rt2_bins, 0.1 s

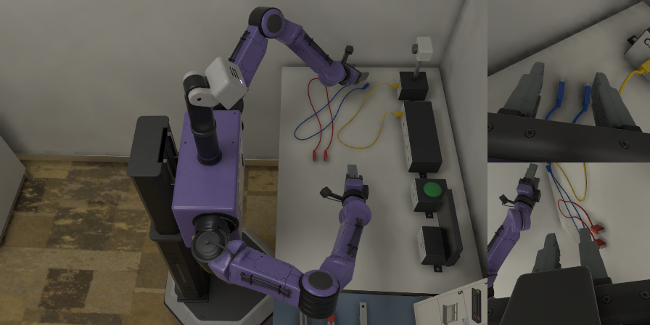R 474 106 876, 7 94 -34, -3 -34 -94, 26. L 549 597 832, 59 59 -56, 71 -71 0, 56. Base. Camera 238 -763 2224, -7 56 -83, 100 4 -6

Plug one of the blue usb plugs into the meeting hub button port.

0 128 128 128 128 128 128 185 128 128 128 128 128 128 103 128 128 128
